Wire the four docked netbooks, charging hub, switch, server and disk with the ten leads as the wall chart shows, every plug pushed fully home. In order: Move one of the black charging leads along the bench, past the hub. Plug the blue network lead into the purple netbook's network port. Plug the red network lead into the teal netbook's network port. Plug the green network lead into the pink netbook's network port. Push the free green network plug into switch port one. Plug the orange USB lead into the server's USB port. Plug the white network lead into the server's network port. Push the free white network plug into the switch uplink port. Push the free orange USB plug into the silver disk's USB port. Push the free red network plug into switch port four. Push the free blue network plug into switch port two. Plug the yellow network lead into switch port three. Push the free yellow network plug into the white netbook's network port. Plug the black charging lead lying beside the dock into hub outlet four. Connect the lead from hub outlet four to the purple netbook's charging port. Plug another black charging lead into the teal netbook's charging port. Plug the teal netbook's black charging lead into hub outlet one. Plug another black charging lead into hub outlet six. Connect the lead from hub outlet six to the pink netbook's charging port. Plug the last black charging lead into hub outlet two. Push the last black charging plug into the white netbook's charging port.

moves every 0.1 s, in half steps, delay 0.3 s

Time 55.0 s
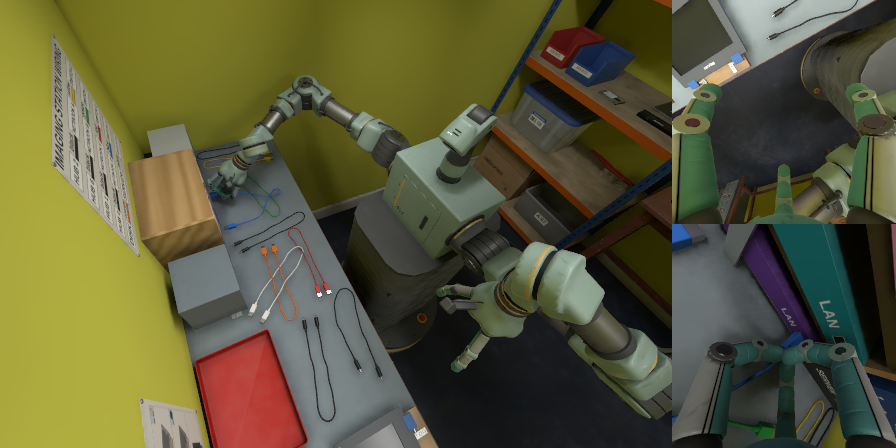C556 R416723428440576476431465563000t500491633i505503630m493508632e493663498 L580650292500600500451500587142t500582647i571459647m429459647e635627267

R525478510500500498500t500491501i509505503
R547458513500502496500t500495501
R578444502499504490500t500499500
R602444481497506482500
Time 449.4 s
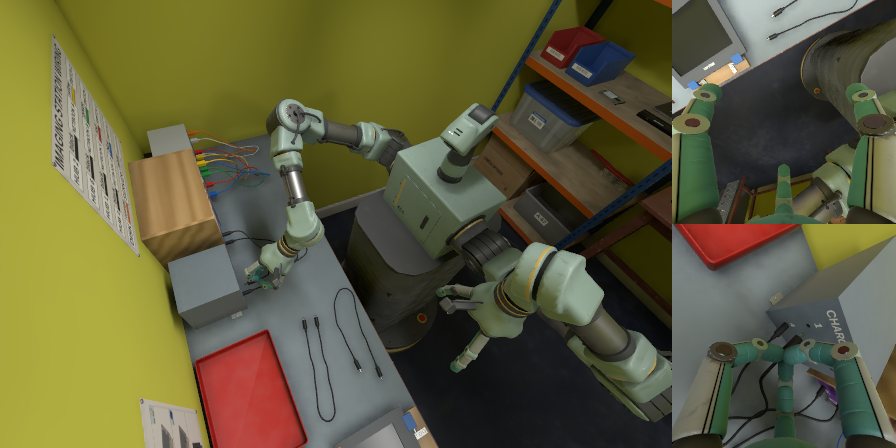C556 R464708339443578475429468563002t500491633i507504629m493507633e484631417 L580650292500600500452500587142t500582647i571459647m429459647e634628266

R492494493
R492494493500500496500
R492496497
R492500499500500498500
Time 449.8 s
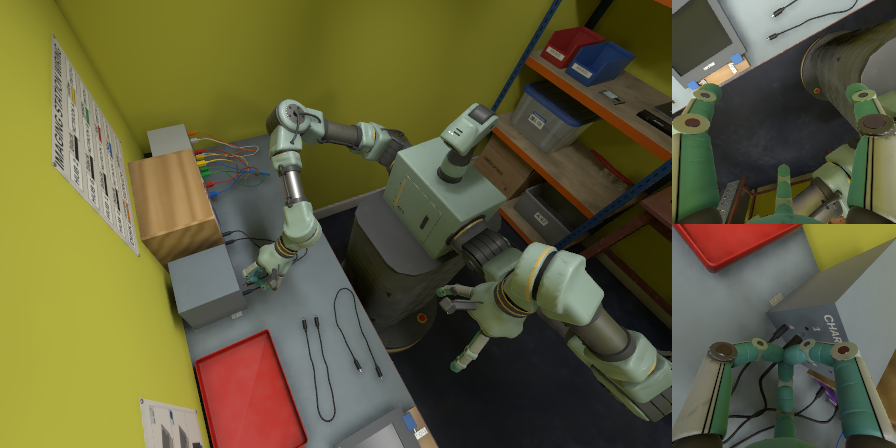C556 R463708338445580475428470562002t500491633i507504629m493507633e484632416 L580650292500600500452500587142t500582647i571459647m429459647e634628266

R494502504
R494504504
R494504504
R494502504
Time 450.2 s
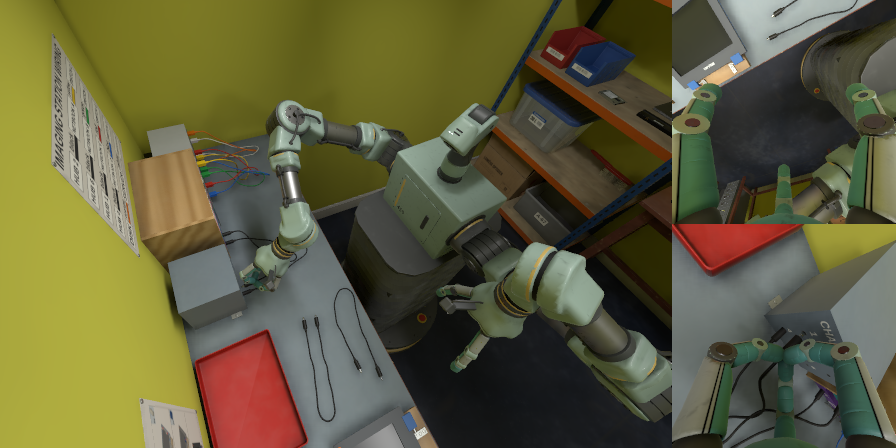C556 R462707337446581476428470562002t500491633i507504629m493507633e484632416 L580650292500600500452500587142t500582647i571459647m429459647e634628266

hold
R496496502
R496494500
R494494498t500506496i497498498m508493493
